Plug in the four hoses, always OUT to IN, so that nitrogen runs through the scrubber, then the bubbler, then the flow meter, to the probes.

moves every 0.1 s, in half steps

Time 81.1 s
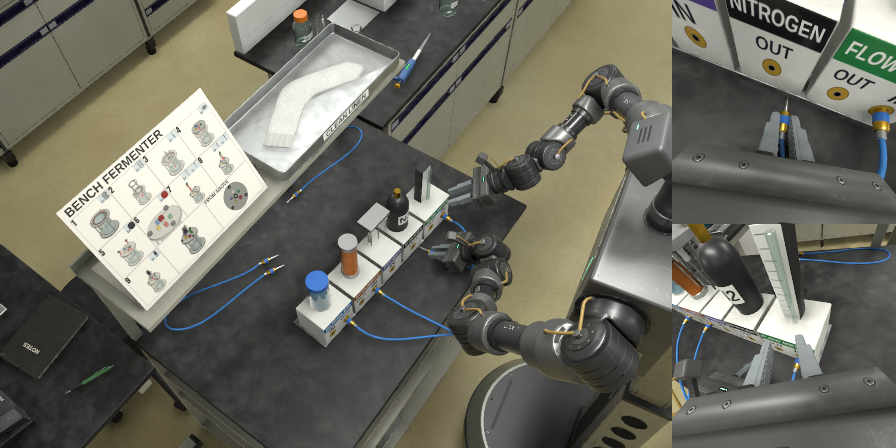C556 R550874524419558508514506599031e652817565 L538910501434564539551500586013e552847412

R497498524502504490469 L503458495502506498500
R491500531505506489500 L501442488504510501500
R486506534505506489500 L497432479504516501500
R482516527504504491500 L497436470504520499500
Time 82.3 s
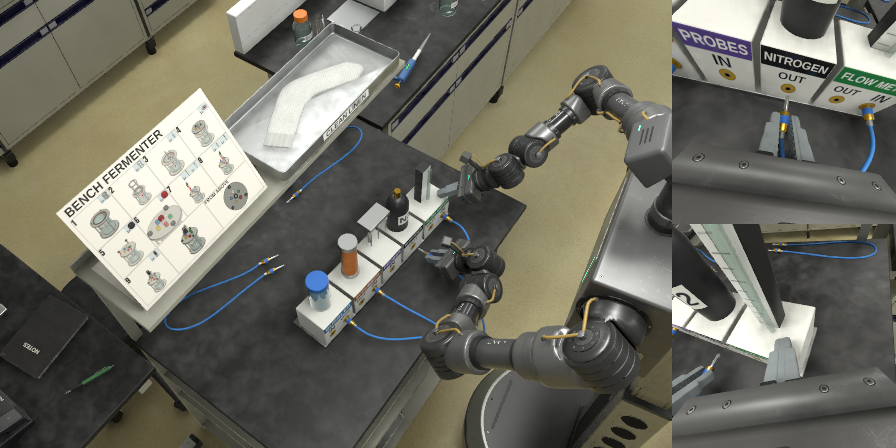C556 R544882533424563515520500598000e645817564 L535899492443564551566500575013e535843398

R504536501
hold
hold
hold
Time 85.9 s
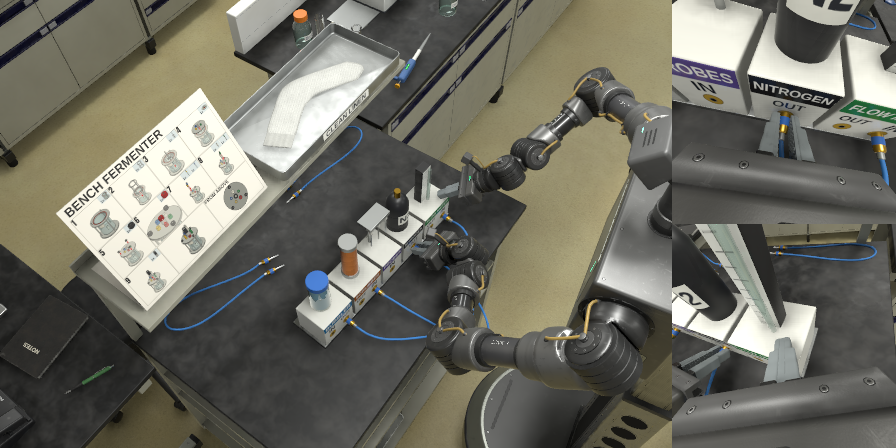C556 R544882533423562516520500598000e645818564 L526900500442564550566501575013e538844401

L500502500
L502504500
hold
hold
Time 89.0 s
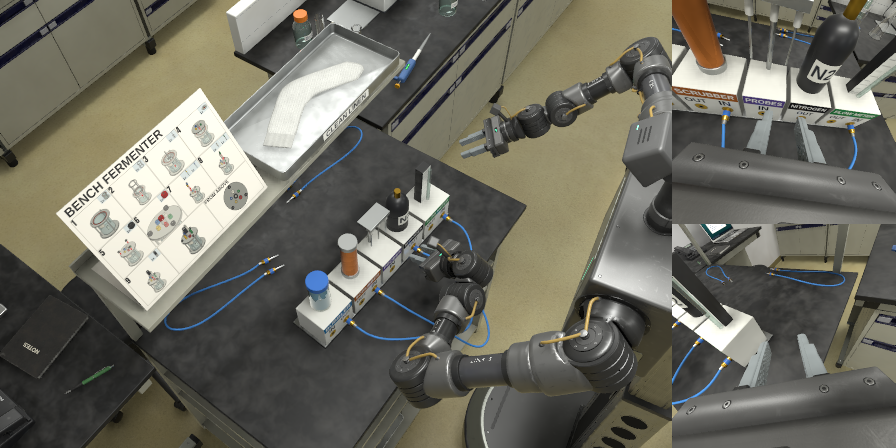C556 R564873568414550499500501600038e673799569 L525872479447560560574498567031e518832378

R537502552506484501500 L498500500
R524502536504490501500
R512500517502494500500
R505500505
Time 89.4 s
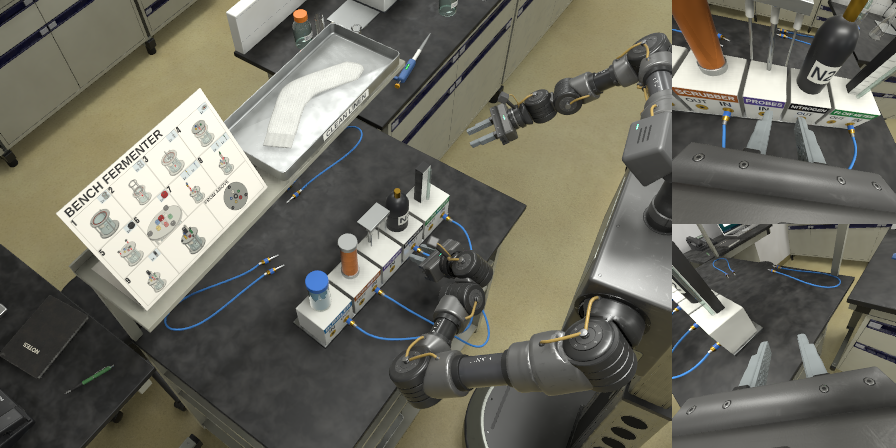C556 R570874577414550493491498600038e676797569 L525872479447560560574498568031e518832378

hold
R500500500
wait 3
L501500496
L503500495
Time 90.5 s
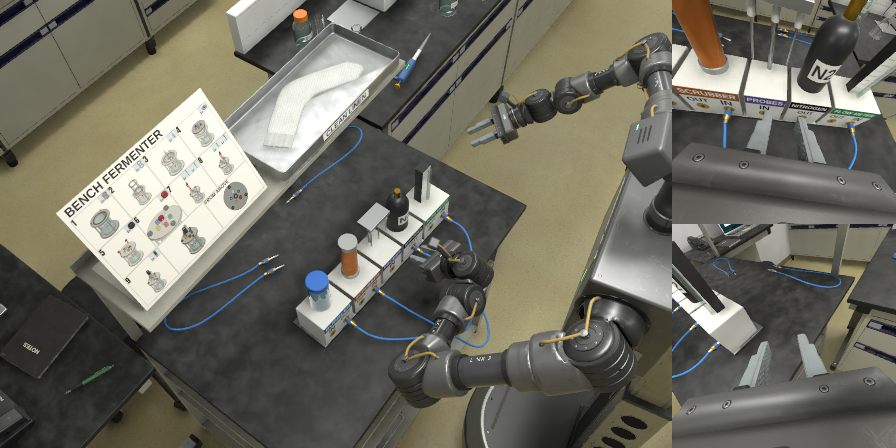C556 R570874577414550493491498600038e676796569 L525872478447560560574498568031e517831378

B518500521
R496502501 L496502499 B533501539
R485506501 B543502552
B546502555
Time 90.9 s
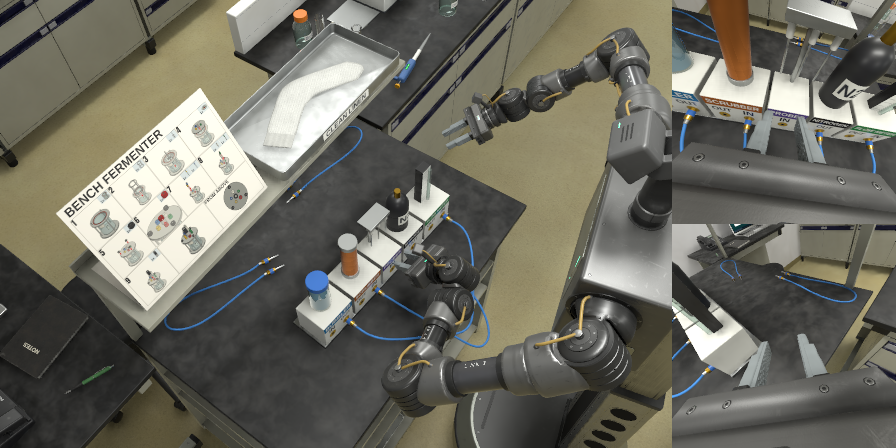C556 R545873575414549485481498598038e651797577 L510872472441560554567498574031e511831372

L492504498 B539502545
B524501528
B508500513
R523490499 L521490499 B500500514
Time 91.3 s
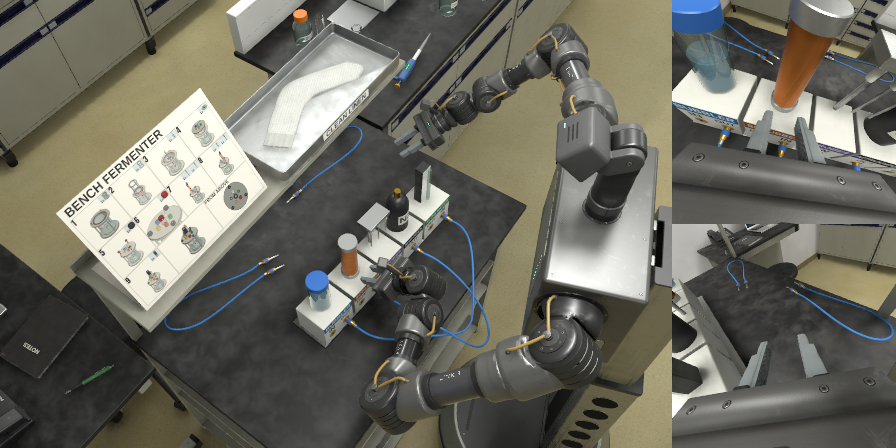C556 R517874570417551477472498596038e625796582 L492873464437561549560497580031e505831364

B499500529
R500498498 L503498497 B499500548
B500500561
R483506494 B501500569
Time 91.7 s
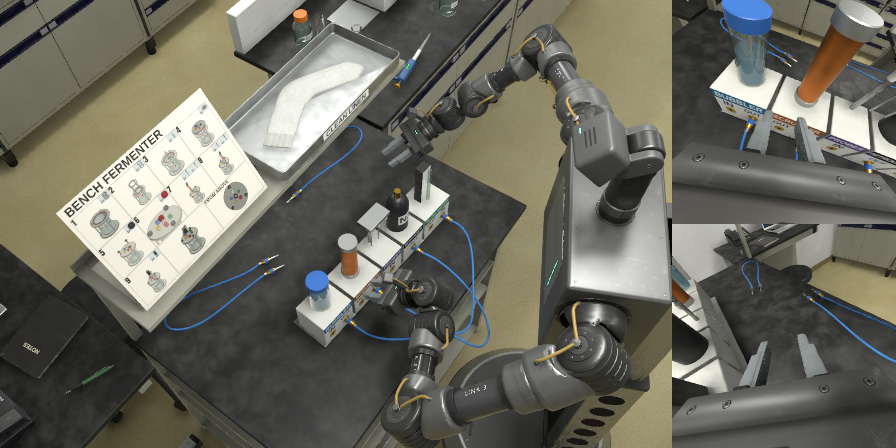C556 R504874557420550467461498592038e607797582 L491872449431560541550498587031e513831351

B501500572
B500500568
B499500561
B500500549
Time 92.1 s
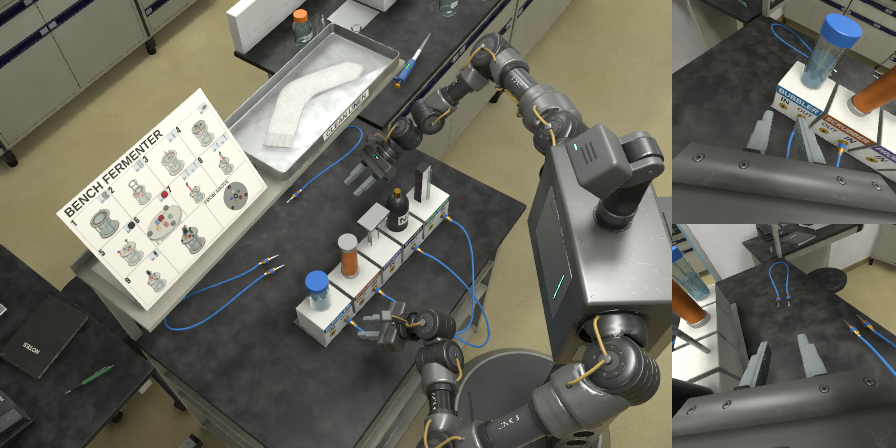C556 R479873531428550452444498583038e575797577 L488872423425560527532498595031e529831332

B500500535
R497502503 B500500517
hold
R507496506 L505498505
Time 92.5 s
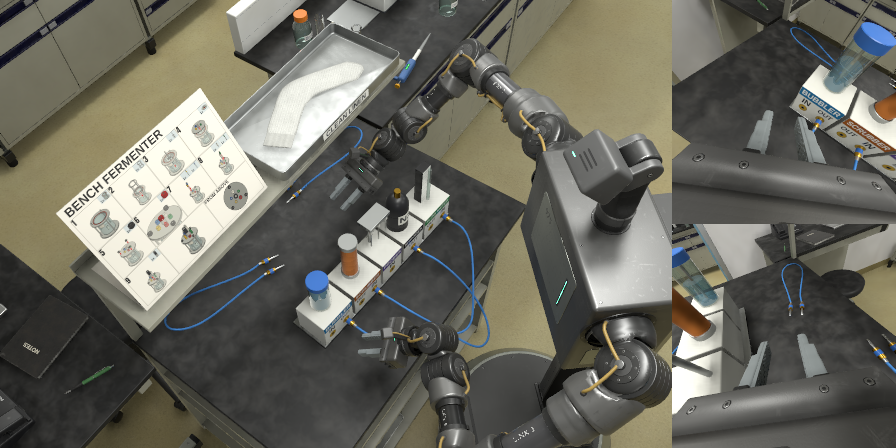C556 R472874522431550447438498579038e565797574 L487873414423560522525497597031e535831326

R505498503 L503498505
hold
hold
hold
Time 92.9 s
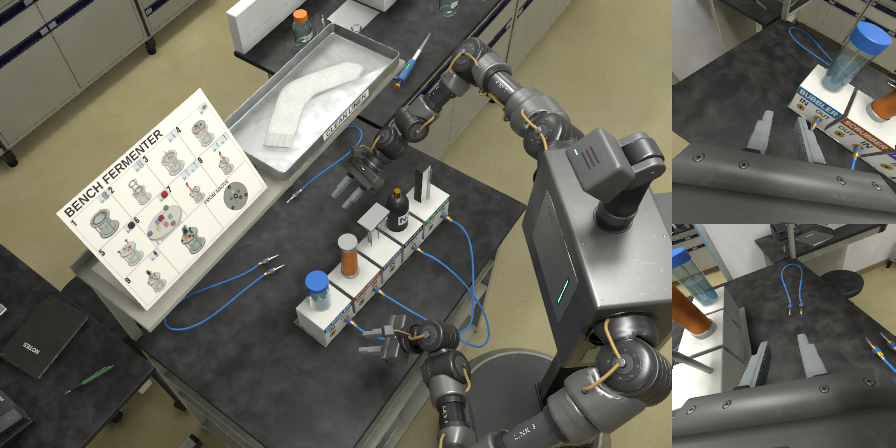C556 R472874523431550447438498579038e566797574 L488872415423560522526498597031e535831327

hold
hold
R500502500 L500502500
R500512500e500512500 L500512500e500512500
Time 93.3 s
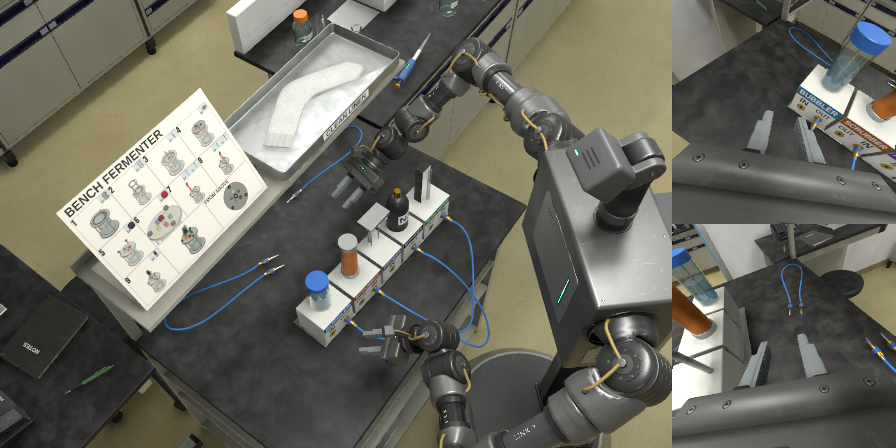C556 R473874523431550447438498579038e566797574 L488872416423560522526498597031e535831327

R500528498e500528500 L500528500e500528500
R500542498e500542500 L500542500e498540500
R500552500e498550498 L500552500e498544502
R500556502e497552497 L500556500e498542502
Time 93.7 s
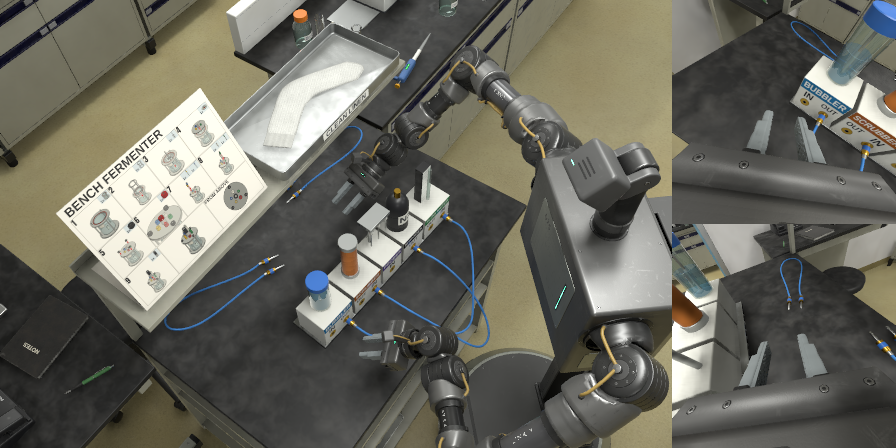C556 R473882523431550447438498579038e566804574 L488880415423560522525498597031e535838327

R500550500e498548498 L500550500e498542502
R500542500e500542500 L500542500e500542500
R500540500e502542500 L500540498e500544500
R502542500e500542500 L500542498e500544500
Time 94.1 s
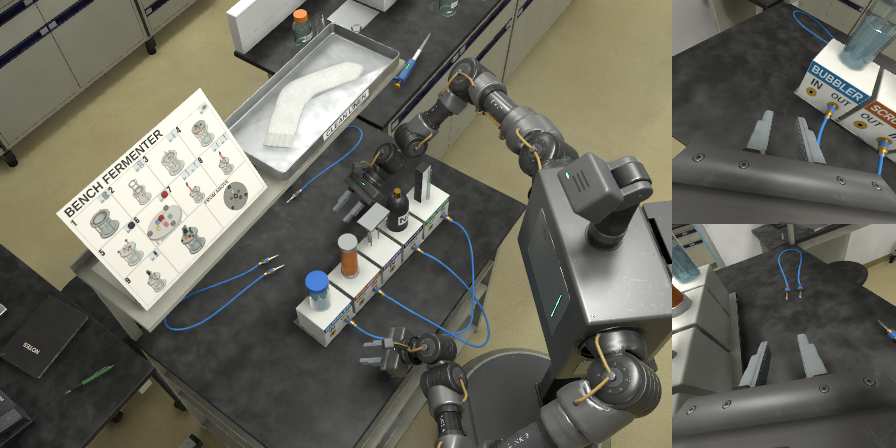C556 R472891523431550447438498579038e565814573 L488890415423560522526498597031e535847327

R502542500e502542500 L500540500e500544500
R500538500e502540502 L500538500e502546498
R500528500e503534503 L500528500e503546497
L500514498e502526498
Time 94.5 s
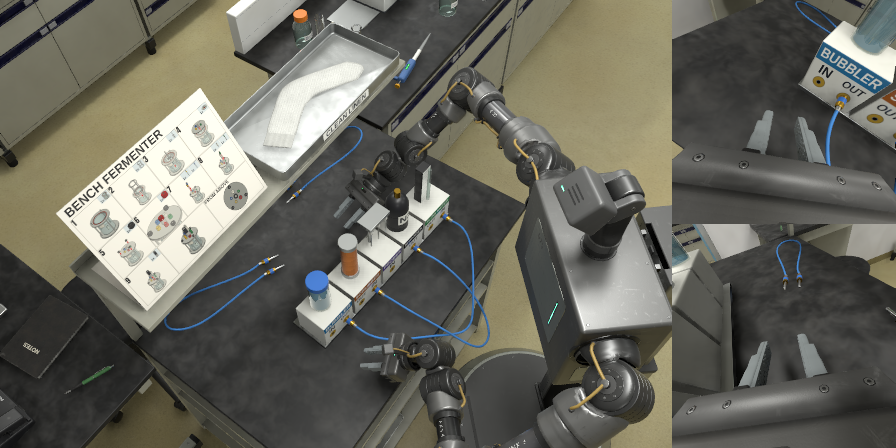C556 R473899523431550447438498579038e566822574 L488898415423560522526498597031e535856327

hold
hold
hold
hold
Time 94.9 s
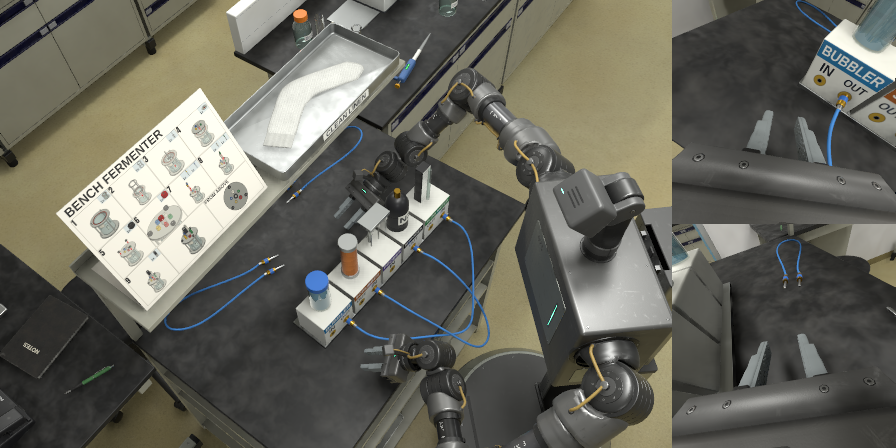C556 R473899523431550447438498579038e566822574 L488898415423560522525498597031e535857327

R494502509500502498500
R487500520499506496500
R479498538499510494500
R473500553499514494500
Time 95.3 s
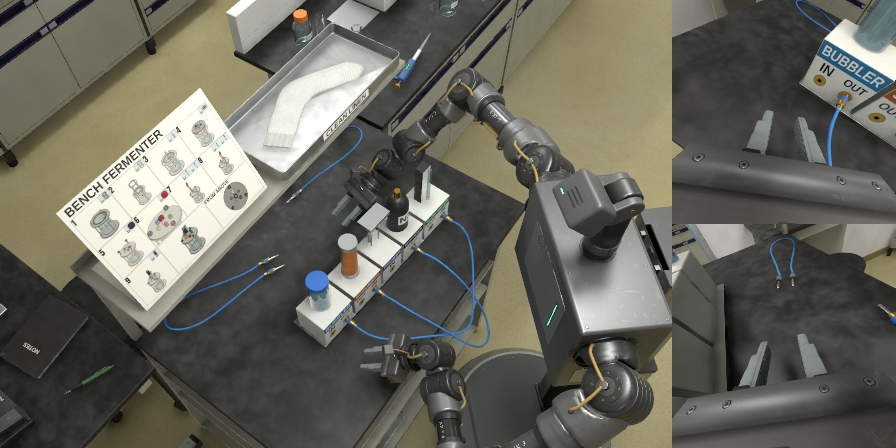C556 R470899527430551450441500581038e565822574 L488898415423560522526498597031e535857327

R463502573498518491500
R456502584498522489500
R447500588500524490500
R441498585502524492500 L500500500
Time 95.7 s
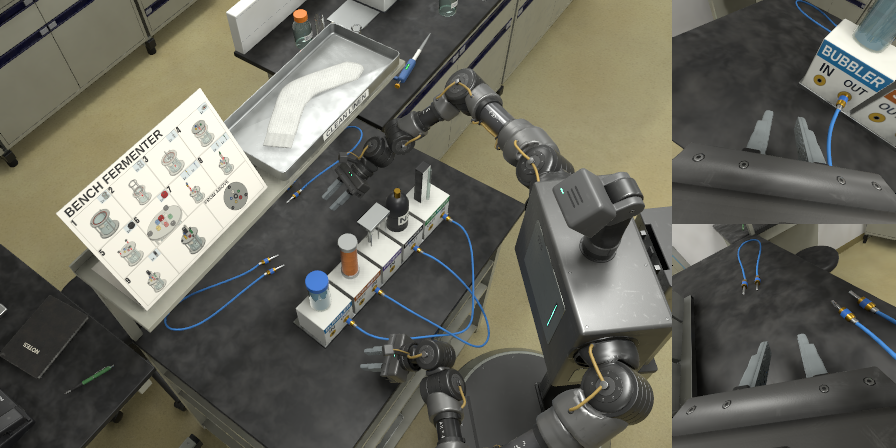C556 R461900543427556460454504589038e563822573 L488898415423560522526498597031e535857327

R434496575504522493500
R428494565506518491500
R431494552508514492500
R442492538510510492500
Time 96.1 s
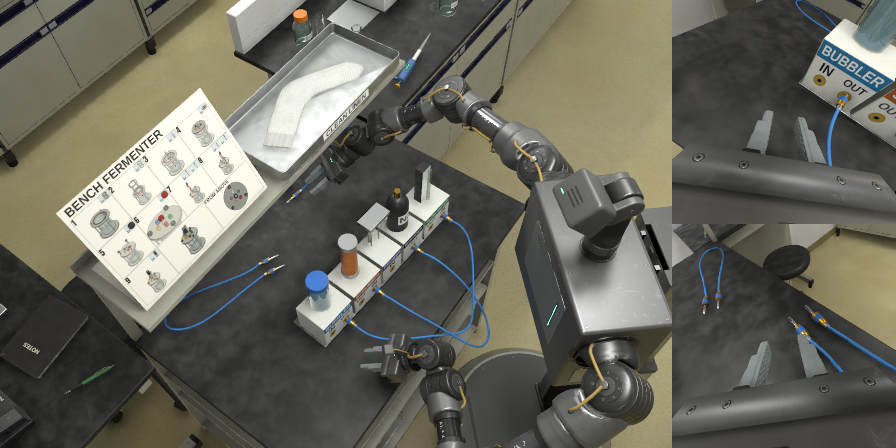C556 R447899557426561471465503594038e553824568 L488898415423560522526498597031e535857327

R457492525510506494500
R472494516507504497500
R486498507
hold
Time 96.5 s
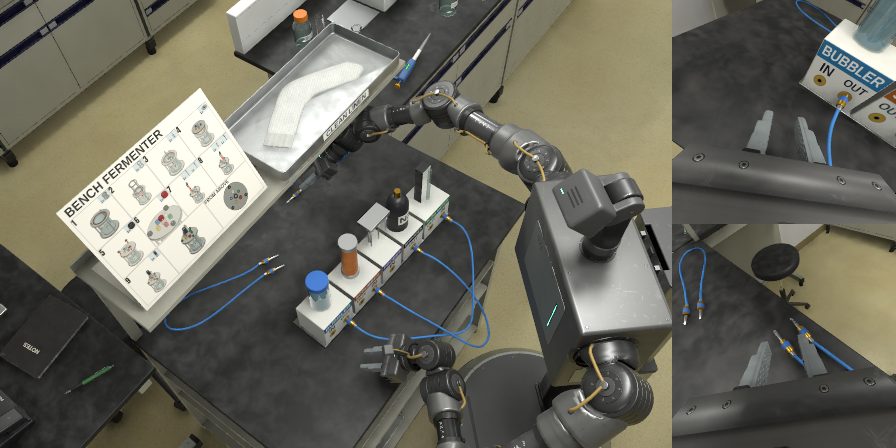C556 R440898561427564476468500595038e547824565 L488898415423560522526498597031e535857327

hold
hold
R497510497500500498500
R489524495
R483538492
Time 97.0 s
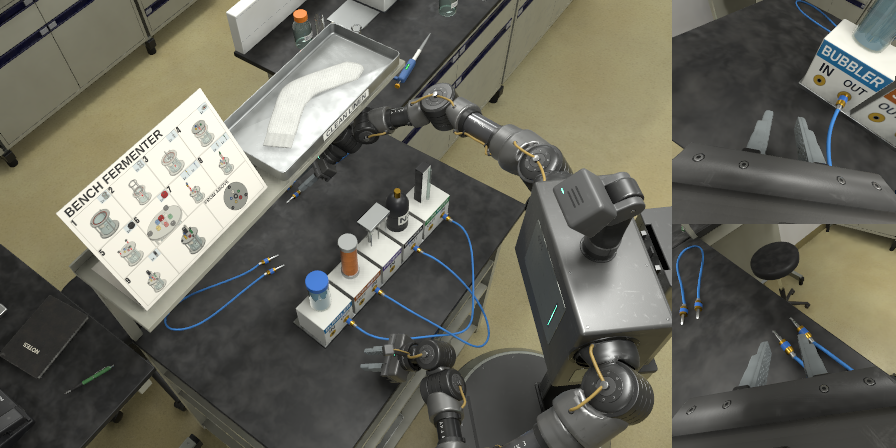C556 R439900560427564476468500595038e545826563 L488898415423560522526498597031e535857327

R481546492
R485544493
R491536496
R496526499500502500500
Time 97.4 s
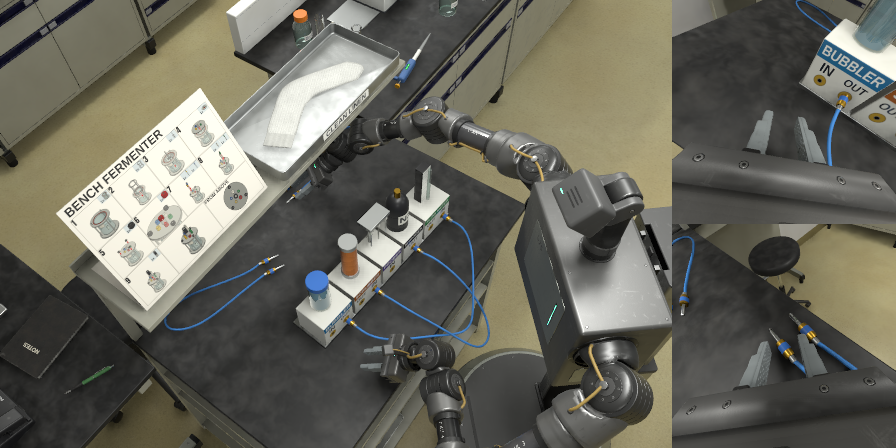C556 R436908559428565476468500595038e540832557 L488898415423560522526498597031e535857327

R498516500
R498508500
hold
hold
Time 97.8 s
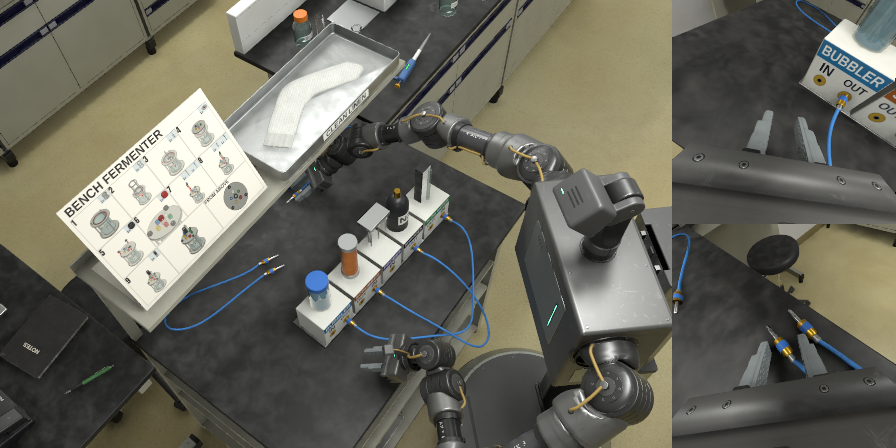C556 R436911559427564476469500595038e539834555 L488898415423560522526498597031e535857327

R500500500500500500462
hold
hold
hold
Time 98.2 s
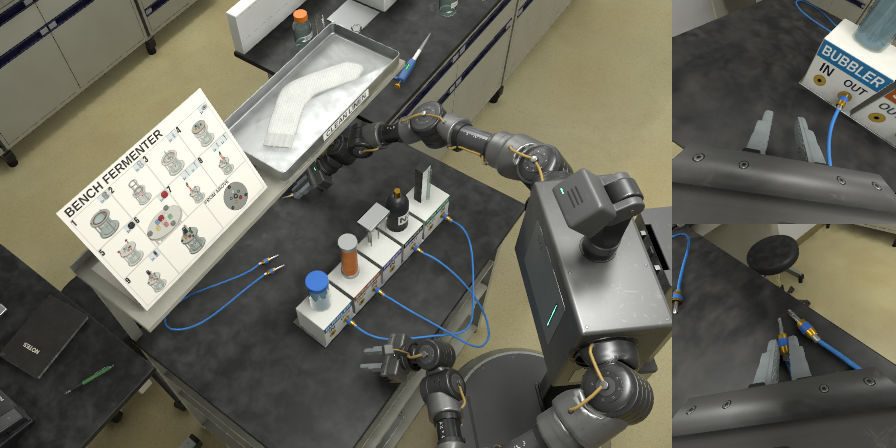C556 R436911559427564476469500595014e539834555 L488898415423560522526498597031e535857327

hold
hold
L498500500
R500492500 L488496497502502502500
R503482497 L475490494501506506500
